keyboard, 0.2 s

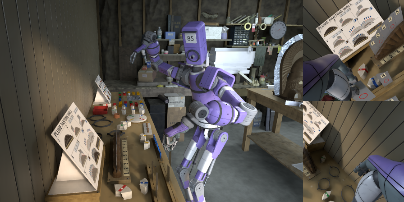R -94 194 1726, 0 100 -1, -90 -1 -43, 96, tips 15 -12 123, 21 106 124, 4 106 125, -13 107 122. L 91 500 924, -8 100 -1, 99 8 14, 0, tips 15 -41 124, 23 -51 125, 7 -51 124, -10 -42 58. Base. Camera 737, 0 28 96, 100 -1 0

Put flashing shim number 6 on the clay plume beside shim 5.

L> a20 r26 w30 ring 0 -1 -1
